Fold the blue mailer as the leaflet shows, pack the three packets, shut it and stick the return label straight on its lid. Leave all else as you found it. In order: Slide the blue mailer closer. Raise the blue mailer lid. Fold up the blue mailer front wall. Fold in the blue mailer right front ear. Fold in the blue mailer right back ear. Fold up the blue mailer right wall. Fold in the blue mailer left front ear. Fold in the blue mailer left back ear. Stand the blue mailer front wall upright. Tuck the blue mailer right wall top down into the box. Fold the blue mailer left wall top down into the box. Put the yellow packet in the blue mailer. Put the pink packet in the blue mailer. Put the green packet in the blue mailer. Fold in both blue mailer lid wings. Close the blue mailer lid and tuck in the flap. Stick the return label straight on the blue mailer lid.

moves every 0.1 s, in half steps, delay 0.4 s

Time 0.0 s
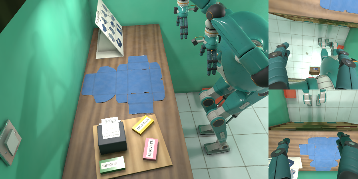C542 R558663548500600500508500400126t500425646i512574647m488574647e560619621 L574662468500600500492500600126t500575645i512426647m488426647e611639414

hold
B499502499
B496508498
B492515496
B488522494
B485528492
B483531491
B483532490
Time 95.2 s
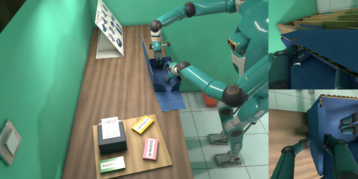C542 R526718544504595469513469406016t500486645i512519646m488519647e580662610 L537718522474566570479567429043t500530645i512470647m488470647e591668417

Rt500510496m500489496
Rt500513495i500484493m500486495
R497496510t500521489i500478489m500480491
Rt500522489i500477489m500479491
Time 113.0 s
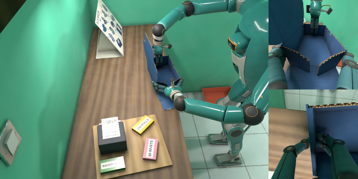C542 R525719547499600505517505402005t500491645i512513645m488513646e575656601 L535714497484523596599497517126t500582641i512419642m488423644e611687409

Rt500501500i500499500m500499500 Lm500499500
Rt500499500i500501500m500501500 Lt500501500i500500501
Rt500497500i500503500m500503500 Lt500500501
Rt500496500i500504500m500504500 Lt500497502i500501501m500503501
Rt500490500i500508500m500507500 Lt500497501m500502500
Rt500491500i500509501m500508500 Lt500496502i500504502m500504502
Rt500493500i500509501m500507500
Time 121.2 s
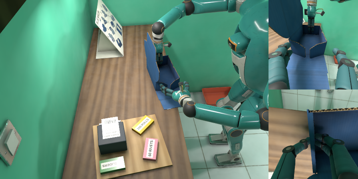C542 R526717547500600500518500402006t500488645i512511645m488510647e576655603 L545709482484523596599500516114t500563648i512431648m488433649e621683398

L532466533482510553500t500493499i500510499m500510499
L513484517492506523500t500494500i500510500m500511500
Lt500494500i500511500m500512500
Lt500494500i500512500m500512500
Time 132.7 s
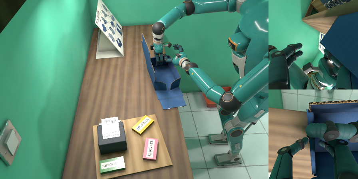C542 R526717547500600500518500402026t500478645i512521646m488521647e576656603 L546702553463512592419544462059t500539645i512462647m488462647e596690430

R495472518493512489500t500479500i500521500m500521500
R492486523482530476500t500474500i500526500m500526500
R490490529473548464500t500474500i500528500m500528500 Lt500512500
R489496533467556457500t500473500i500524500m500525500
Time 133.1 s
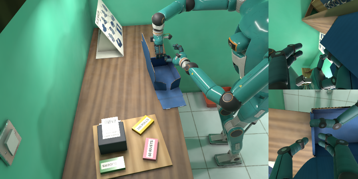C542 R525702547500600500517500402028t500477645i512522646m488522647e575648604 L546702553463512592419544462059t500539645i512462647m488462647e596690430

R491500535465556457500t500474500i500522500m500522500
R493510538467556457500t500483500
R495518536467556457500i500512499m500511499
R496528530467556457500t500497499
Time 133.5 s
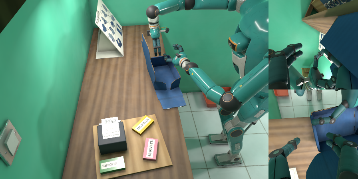C542 R525696552515598486495487401081t500451646i512548647m488548647e576648605 L546702553463512592419544462059t500538646i512462647m488462647e596690430

R496536524467556457500t500499500
R499540514467558457500e522550528
R500540506467558457500e533556539
R502536500467556457500
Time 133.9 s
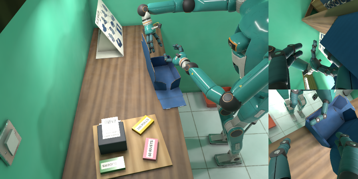C542 R524697558532582452448473419126t500426646i512571647m488571647e577654607 L546702553463512592419544462059t500538645i512462647m488462647e596690430

R502534496467556459500
R502530494473548466500
R502526494478536472500
R500516494487520485500
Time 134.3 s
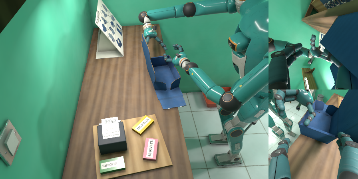C542 R523704561527556422412481456126t500425646i512574646m488574646e582664612 L546702553463512592419544462059t500538645i512462647m488462647e596690430

hold
hold
hold
Rt500498499i500501500m500501500
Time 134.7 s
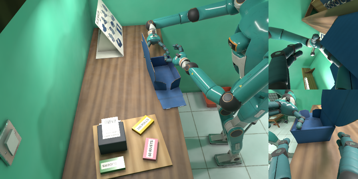C542 R524709559508533406400501492126t500425646i512574646m488574646e593678621 L546702553463512592419544462059t500538645i512462647m488462647e596690430

Rt500491495i500509496m500509496
Rt500482488i500519490m500519490 Lt500512500
Rt500477483i500524485m500524485
Rt500481484i500520485m500520485
Ri500512490m500512490
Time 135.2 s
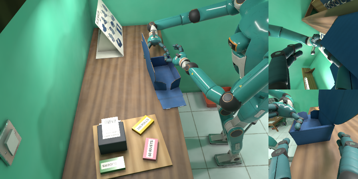C542 R524710559506531405400503495126t500424645i512575646m488575646e594679622 L546702553463512592419544462059t500538645i512462647m488462647e596690430

hold
hold
hold
R497504486496498498500t500505505i500494504m500494504
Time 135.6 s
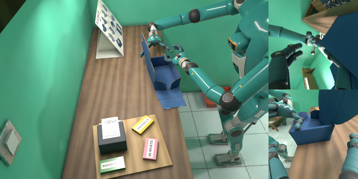C542 R524710559506531405400503495126t500401629i512599632m488599632e594679622 L546702553463512592419544462059t500538645i512462647m488462647e596690430

R498508470494494496500
R499510460494492494500t500502502i500497502m500498502
R501510458494492494500t500504503i500497502m500497502
R503510460494492494500t500501501i500499501m500499501
R501510466494492496500m500498501 Lt500513500
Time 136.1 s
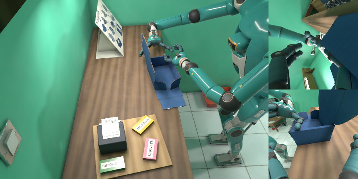C542 R524710558507530405400503494126t500399626i512601629m488601629e593679621 L546702553463512592419544462059t500538645i512462647m488462647e596690430

R500508480
hold
R498502502500500498500
Rt500506504i500497501m500497501
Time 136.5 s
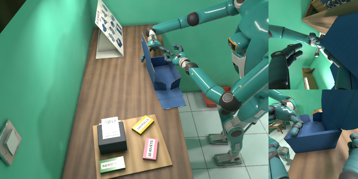C542 R525712549514526404401507488126t500404631i512596633m488596633e590681613 L546702553463512592419544462059t500538645i512462647m488462647e596690430

Rt500514510i500489507m500489507
Ri500489507m500489508
Rt500511508i500490507m500489507 Lt500512500
Rt500499499i500487508m500487508
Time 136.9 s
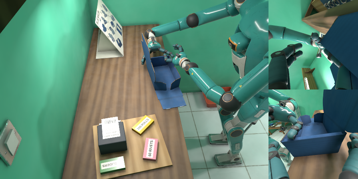C542 R525712546516524404401508486126t500403631i512596633m488596633e588681610 L546702553463512592419544462059t500539645i512462647m488462647e596690430

Rt500501501i500498501m500498501
Rt500507503i500496501m500497501
Rt500515507i500494502m500495502
Rt500516507i500491503m500492503
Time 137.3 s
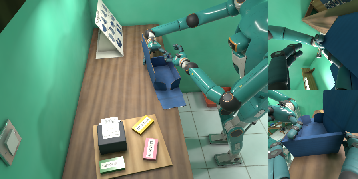C542 R525712546516524404401509485126t500414639i512586639m488586640e588681610 L546702553463512592419544462059t500539645i512462647m488462647e596690430

Rt500514506i500490504m500490504
Ri500491504m500489504 Lt500512501
Ri500494503
Rt500513506i500491505m500486506
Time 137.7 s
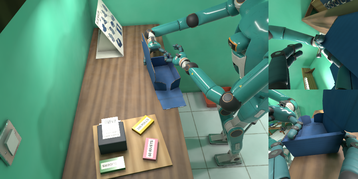C542 R525712546516524404401509486126t500417640i512583641m488582642e588681610 L546702553463512592419544462059t500538645i512462647m488462647e596690430

Rt500514506i500490505m500486506
Rt500515506
Ri500491504
hold
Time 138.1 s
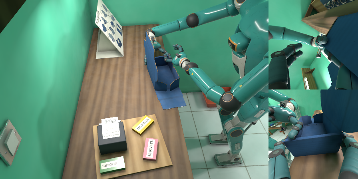C542 R525712546516524404401509486126t500422643i512578643m488579643e588681610 L546702553463512592419544462060t500539645i512462647m488462647e596690430

Lt500511501
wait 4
L500520500t500511500
L500510500
L498502500
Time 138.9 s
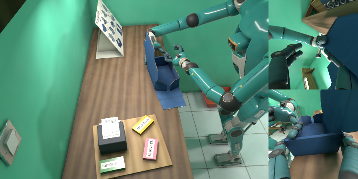C542 R525712547516524404401508486126t500421643i512578644m488579644e588681610 L546702553463512592419544461059t500538646i512462647m488462647e596690430

L498494498
L498494498t500507500
Rm500485506 Lt500503500
L500502500t500498500
Lt500493500
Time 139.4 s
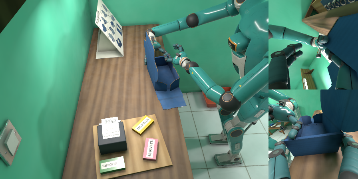C542 R525712547516524404401508486126t500421643i512578644m488579644e588681610 L546702553463514592420546461063t500542646i512462647m488462647e596689430

Lt500492500
hold
Lt500496500
Rt500507503i500496502m500492503 L502490494
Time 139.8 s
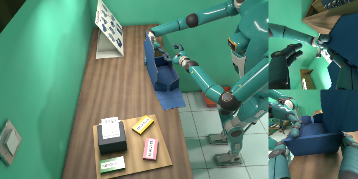C542 R525712546516524404401508486126t500421643i512578644m488579644e588681610 L546701553463514592421548461069t500548646i512462647m488462647e595688429

Rt500499500i500500501m500499500 L507466483
Rt500499499i500501499m500501499 L515448467500498494500
Rt500498498i500502498m500503498 L520442455501496482500
Rt500497498i500503498m500504498 L523446444502492472500
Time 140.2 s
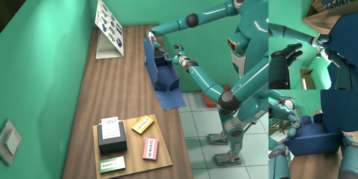C542 R525712546516524404401508486126t500421643i512578644m488579644e588681610 L546701553463514592421548461061t500540646i512462647m488462647e595688429

Rt500492495i500508494m500508495 L525448434505490466500
Rt500492495i500507495 L528456428505490464500
R498502496m500504497 L528460424503492466500
R497500510504502504500t500498499 L526468426503492466500e535446435
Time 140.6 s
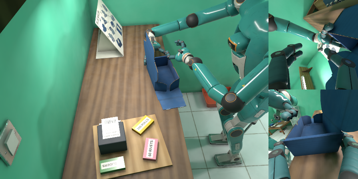C542 R525712546516524404401508486126t500419642i512580643m488581643e588681610 L549691546462516591425553460060t500539646i512462647m488462647e596682422

R495496538507506511500 L522476427503490464500
R497490562511508515500e525486560 L519484431503490464500
R503484564513508517500 L515490437503490464500
R504484548509506513500 L508494454504492474500
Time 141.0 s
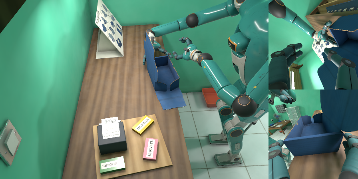C542 R525712546516524404401509486126t500411637i512587638m488588638e588681609 L554681530461524589444570456060t500539646i512462647m488462647e601673407

R502490522504504506500 L504498478503498488500
L500502496500500496500
hold
R500502500
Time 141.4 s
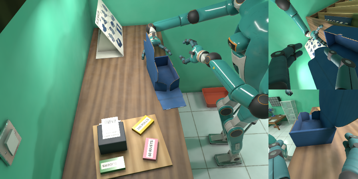C542 R524710557508532406400499491126t500411637i512588638m488588638e593679620 L559677515461533586469583454060t500539646i512462647m488462647e610660395

hold
hold
hold
hold
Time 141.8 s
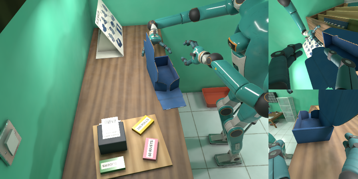C542 R524709560506534406400497493126t500411637i512588637m488588638e595678624 L559676512462534586474585455060t500539646i512462647m488462647e611657393

R502500500
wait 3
Rt500501500i500499501m500499500
Rt500504502i500496503m500496502
Rt500509506i500491506m500491506
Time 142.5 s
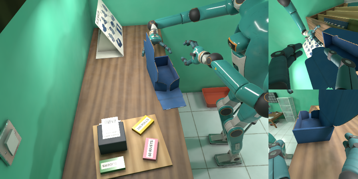C542 R525709560506534406400497493126t500411637i512588638m488588638e595678624 L559676512462534586474585455060t500539646i512462647m488462647e611657393

Rt500511508i500488508m500489508
Rt500510507i500489507m500490507
Ri500493504m500493504
hold
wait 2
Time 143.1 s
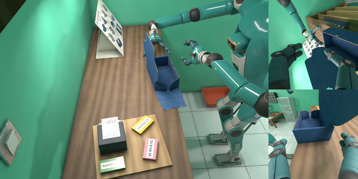C542 R525709560506534406400497493126t500421644i512578645m488578645e595678624 L559676512462534586474585455060t500539646i512462647m488462647e611657393

Lt500502500i500498500m500498500
Lt500507502i500489502m500490502
Lt500523502i500479502m500479502
Lt500530501i500469500m500469500
Lt500525499i500477499m500477499
Lt500516497i500487498
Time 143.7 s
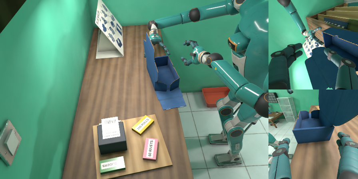C542 R525709560506534406400497493126t500425646i512574646m488574647e595678624 L559676512462534586474585455060t500539646i512462647m488462647e611657393

Li500493498m500492498
Lt500503499
Lt500502499m500496499
hold
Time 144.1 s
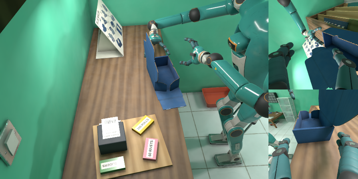C542 R525709560506534406400497493126t500425646i512574646m488574647e595678624 L559676512462534586474585455117t500568648i512433648m488434648e611657393

R504490502502494506500t500509499i500491500m500491500 L501502492t500490500i500508500m500509500
R509470507507484517500t500512499i500487500m500488500 L502504476500498496500t500487500i500512500m500512500
R514452505510476525500t500510499i500488500m500489500 L503504466503496490500t500488500i500511500m500512500
R514444495514470531500t500509499i500489499m500490499 L503504464507492483500t500492499i500510499m500511499
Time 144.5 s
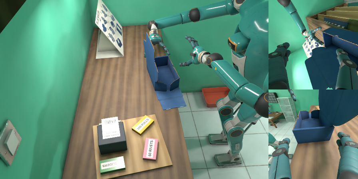C542 R525709560506534406400497493126t500425646i512574646m488574647e595678624 L559676512462534586474585455126t500574646i512427647m488427647e611657393

R514446481513468535500t500507500i500488500m500489500 L501506464508488477500t500494500i500511500m500511500
R511448467513466535500t500507500i500488500m500489500 L499508462508488477500t500494500i500511500m500511500
R510454455515466535500t500506500i500487500m500488500 L499510460508488477500t500494500i500512500m500512500
R509460442515466537500t500507500i500488500m500489500e472464480 L501510458508488477500t500493500i500512500m500512500
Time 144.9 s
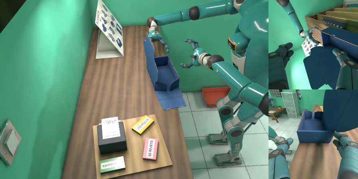C542 R527703561511539409403486482110t500436645i512562647m488563647e594675625 L559677508462535586478586455108t500563646i512438647m488437647e615653390

R509468439513466535500t500507500i500488500m500489500e472466474 L503512456508488477500t500493500i500512500m500512500
R509472435513468535500t500508500i500488500m500488500 L501514456508488477500t500492500i500512500m500512500
R508476428513468535500t500509500i500489500m500488500 L501516456508488477500t500492500i500512500m500512500
R508484426513466535500t500509500i500495500m500490500 L504522454506488474500t500491500i500505500m500505500
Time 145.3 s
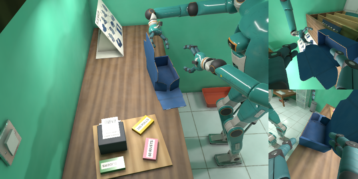C542 R530692554521553418417465457089t500444645i512549647m488551647e589667623 L560679500460537584498591459088t500555646i512450647m488450647e621648386

R508488424515466535500t500509500i500496500m500495500 L506524454506488474500t500491500i500505500m500505500
R508492424515468535500t500511500m500497500 L508528454508488477500t500489500i500503500
R508496422513468537500t500502500i500497500m500497500 L505532456508488477500t500498500m500503500e533504491
R510502425513466537500t500511498i500490498m500489498 L505536458508488477500t500489498i500511498m500511498e527506494
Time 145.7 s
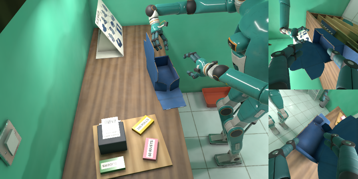C542 R532687540524567429443451434066t500453645i512535647m488537647e583661617 L560682490460539583518592466065t500547646i512464647m488464647e629644383

R510508427513466535500t500505500i500499500m500499500 L505540462508488477500t500498500i500501500m500501500e525512494
R510516427513468535500t500511498i500493498m500493498 L503544466508488477500t500488497i500508498m500508498e518516495
R508518430512474531500t500500501i500504501m500505501 L500544470508490477500t500500501i500496501m500495501e508512499
R505520434508482521500 L500548474508488475500e504516500
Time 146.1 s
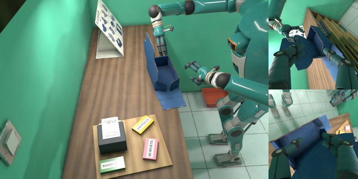C542 R534685524520580443476448418051t500463646i512531647m488531647e577656605 L562688480460542581538589473051t500536646i512469647m488469647e636644381

R501526440503490510500t500497501m500505501 L498550480508488475500i500495501m500495501
R498532446 L495550484508488477500
R496536452 L495548486506490480500
R497540460 L495546490503494488500
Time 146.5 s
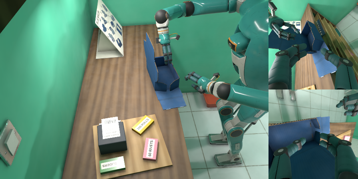C542 R536688508510589455509454412037t500471644i512526645m488526646e573654594 L562697473460544581555582482037t500528644i512475646m488475646e640647380

R499544468 L494544494500496494500
R500548476 L494542496
R499550482e503516484 L492538497
R501550490 L492536497
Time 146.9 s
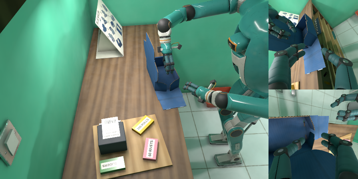C542 R536696495508590457515456412045t500469645i512530647m488530647e572656581 L562709468462546580570571493045t500532646i512470647m488470647e640655381

R498546496 L492536497
R500548498 L492536499
R500536498 L494526500
R500518500 L496512500
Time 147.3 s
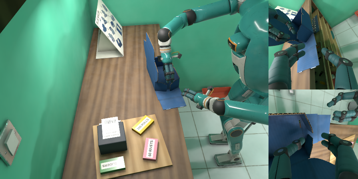C542 R536706490508590457515456412045t500469645i512530647m488530647e573660577 L560717468461547579572570494045t500532646i512470647m488470647e640660382

hold
R500500500502500500500
hold
hold
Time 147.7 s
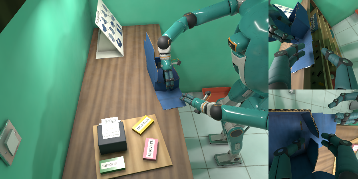C542 R535715489508590456515456412045t500469645i512530647m488530647e574664576 L559724468462547580571570494045t500532646i512470647m488470647e639666383

hold
hold
R500498500 L500498500
hold
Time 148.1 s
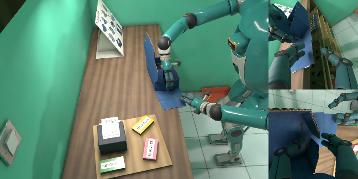C542 R535716489508590457515456411045t500469645i512530647m488530647e574664575 L559724467461547579571570493045t500532646i512470647m488470647e639667384

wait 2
R497502536
R495508564 L494500500
R496520550 L466502499e473506510
R499528516 L440502497
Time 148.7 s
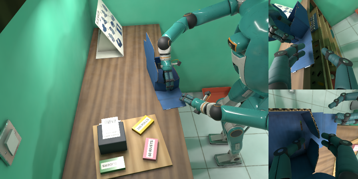C542 R535715489508590457515456411045t500469645i512530647m488530647e574664575 L559724467461547579571570493045t500532646i512470647m488470647e639666383

R500522500 L454482494504500504500
R500516498 L486458497505500510500
Rt500495502 L496432504506506525500
Rt500494502 L489416513505512537500
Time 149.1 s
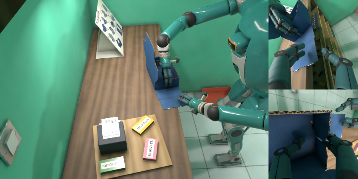C542 R535718498508590457515456411044t500469645i512530647m488531647e575666583 L554724467461547579571570493045t500532646i512470647m488470647e637667384

Rt500493503 L480412528504514548500e506522504
Rt500492503 L475416542502516556500t500498499e493534513
Rt500491503 L474428552502514556500
L474446550500510550500t500497499
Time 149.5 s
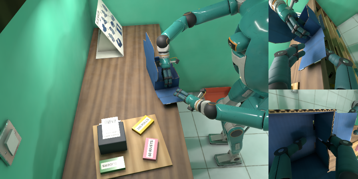C542 R534719499507590457515457411041t500473644i512530647m488531647e575666583 L549713468458539582561579494046t500533646i512470647m488470647e636669385

Rt500490502 L481488511487508535500
L489528467474506518500
Rt500489502 L494560447472504502500
R502508496t500488503 L496574452475502492500e499478490
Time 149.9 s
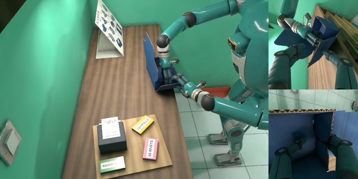C542 R534718498507590458515457411041t500472645i512530647m488531647e575666583 L544696477456520587525596491046t500532645i512470647m488470647e635676388

R502470496 L498550472485500493500
R500434502498496500500t500489502 L499516490t500500501
R497436534499482508500t500499500 Lt500501501
R496470570501466516500t500506498e504478556
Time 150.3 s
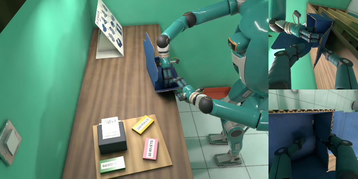C542 R534718498507590458515457411043t500471645i512530647m488531647e575666583 L543704471457530585514595473044t500531645i512470647m488470647e634677389

R492498596501460518500t500507498e510490573
R488512603503458518500
R493540584505458518500t500503500 L500504500
R498558554503460516500
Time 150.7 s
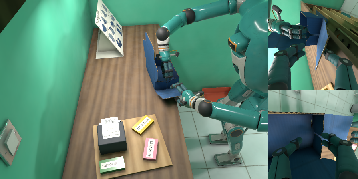C542 R534708503507591459525458413052t500462647i512530647m488531647e574662586 L542708468458535584516594469045t500531646i512470647m488470647e634675388

R500560526501474510500t500501500
R499544510
R500524500
Rt500497501
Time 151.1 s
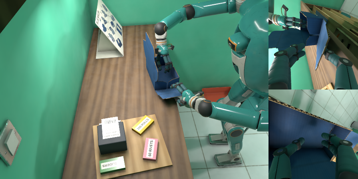C542 R532713522506592462557465425046t500468646i512530647m488531647e577662601 L542708469458535584516594469045t500532646i512470647m488470647e634675388

hold
Rt500494502
Rt500493502
hold
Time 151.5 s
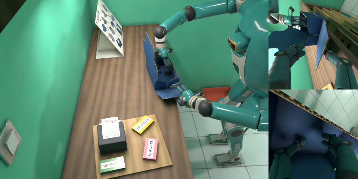C542 R532719525505593463564468430041t500472644i512530647m488531647e579665603 L543708469458535584516594469045t500532646i512470647m488470647e634675388

Rt500492503 L496498500
Rt500491503
hold
Rt500490503
Rt500490503
Rt500489503
